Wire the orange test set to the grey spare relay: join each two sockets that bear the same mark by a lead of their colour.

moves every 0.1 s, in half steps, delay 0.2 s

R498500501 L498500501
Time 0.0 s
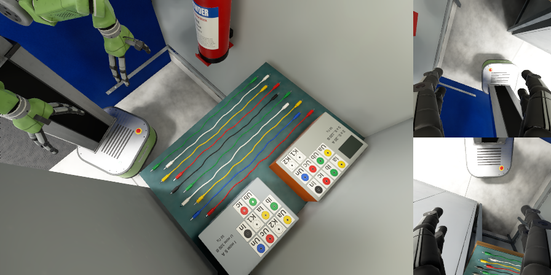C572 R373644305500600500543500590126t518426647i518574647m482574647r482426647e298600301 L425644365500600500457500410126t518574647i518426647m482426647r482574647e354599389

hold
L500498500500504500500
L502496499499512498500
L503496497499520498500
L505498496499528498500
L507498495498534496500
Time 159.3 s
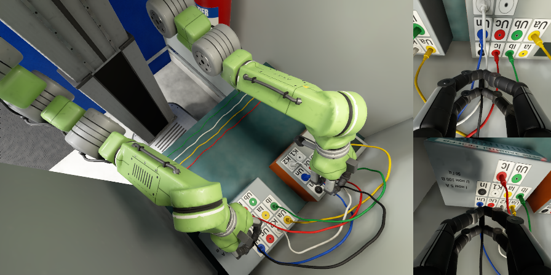C572 R515635227539586469562500578000t518498645i518506648m482507645r482491645e428605286 L572635258537584460574500567000t518505644i518496643m482492645r482507645e499602339

R500550503 L497552503
R500550503 L498552501
R498544501 L497548503
R498534501 L498538504
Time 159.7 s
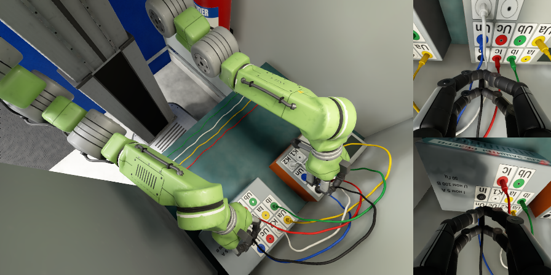C572 R515642227539587469562500579000t518498645i518506648m482507645r482491645e427607286 L572642258537584460574500567000t518505644i518496643m482492645r482507645e498605340

R497524503 L498528504
R497520503 L498522504
R500516503 L498520504502500499500
R498512501 L498516504
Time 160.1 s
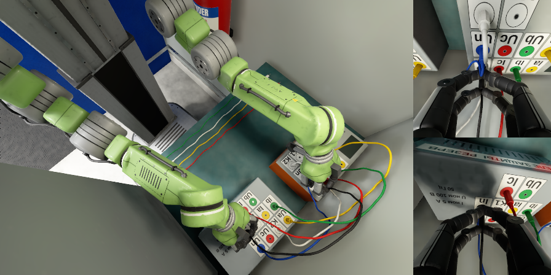C572 R515650227539587469562500579000t518498645i518506648m482507645r482491645e426611287 L572650258537584460574500567000t518505644i518496643m482492645r482507645e497608340

R498510501 L497510503
hold
R498508501
hold
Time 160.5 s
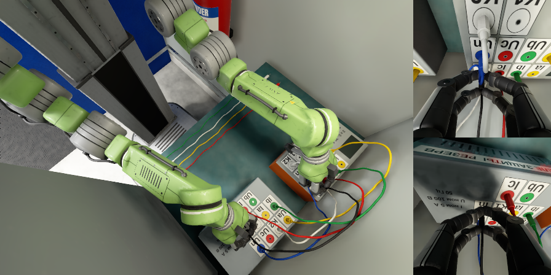C572 R515652227540586469562500579000t518498645i518506648m482507645r482491645e426611287 L572652258538583460574499567000t518505644i518496643m482492645r482507645e497609340

R498508501
R498510501 L500510503
R497516503 L500516503
R495526504 L498524504
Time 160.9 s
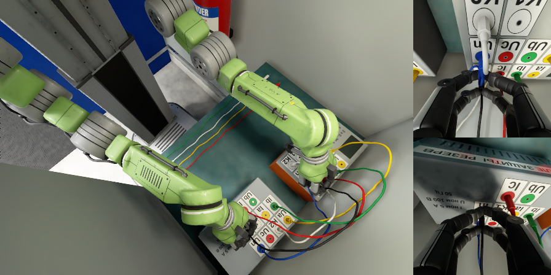C572 R515652227540586469562500579000t518498645i518506648m482507645r482491645e426612287 L572653258538584460574499567000t518505644i518496643m482492645r482507645e497609340

R497536503 L497534503r500452456
R497544503 L497542503
R497550503 L498544504
R497544503 L498544504
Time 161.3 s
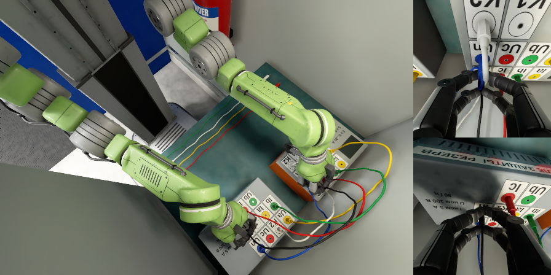C572 R515653227541585468562500579000t518498645i518506648m482507645r482491645e425613288 L572654258538583459574499567000t518505644i518496643m482492645r482507645e497610341

R495538504 L498540504
R498520501 L500522503
R498502501 L498504501
R500498500 L498500501
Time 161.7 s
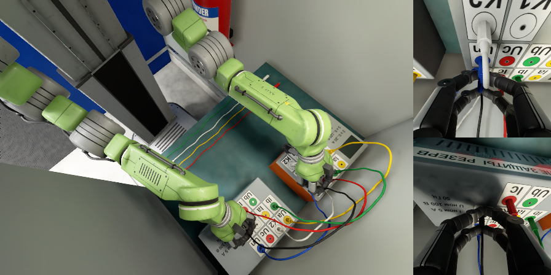C572 R515655227543584467562500579000t518498645i518506648m482507645r482491645e425614288 L572655258540581458574499567000t518505644i518496643m482492645r482508645e497611341

Lr500452455
hold
R497500503501500502500
hold
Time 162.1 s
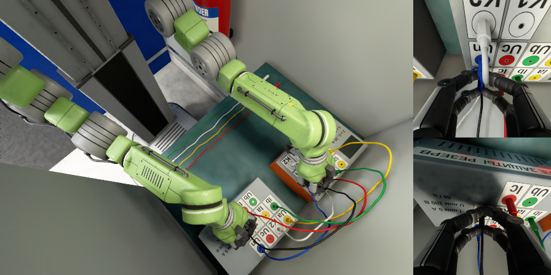C572 R515654227540586469562500579000t518498645i518506648m482507645r482491645e426613288 L572654258538583460574499567000t518505644i518496643m482492645r482507645e497610341

hold
Ri500447447m500454457r500547458 Lr500453456
Rt500527480i500456464m500462472r500539472 Lt500475483i500534474m500539470r500461470
Rt500506494i500482488m500485492r500516492 Lt500494496i500511494m500516491r500484491
Rt500490500i500505498m500505501r500497501 Lt500508502i500492503m500496501r500505501
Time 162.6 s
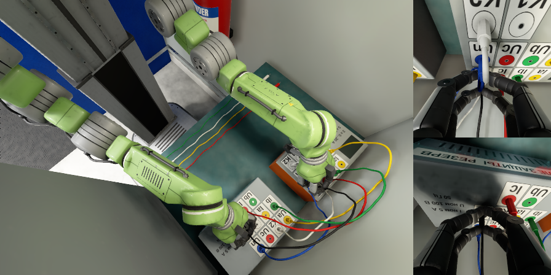C572 R515654227539587469562500579000t518498645i518506648m482507645r482491645e426612287 L572654258538584460574499567000t518505644i518496643m482492645r482507645e497610341

Rt500489501i500509499m500508502r500494502 Lt500509503i500489504m500493502r500508502
Rm500509502r500493502 Li500487504m500492502r500509502
Rm500507502r500493502 Li500488503
Rm500502501r500497501 Lt501503500i500491502m500498500r500502500
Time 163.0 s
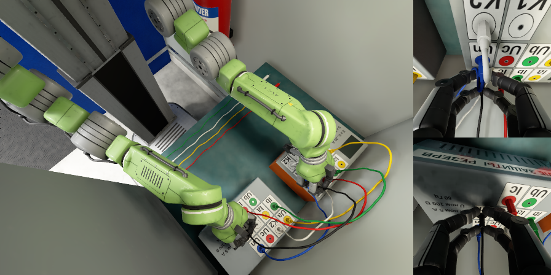C572 R515654227539587469562500579002t518490645i518508645m482510645r482490645e426612288 L572654258538584460574499567002t518511645i518492644m482490645r482510646e497610341

R500494503r500500501 L500496500i500493502r500499500
R500472503498500501500i500502501m500499500r500501500 L498474501500502500500m500501500
R498446501498498504500i500503501 L500446503503504500500r500499500
R496418501498492507500 L499418506507508499500i500501500
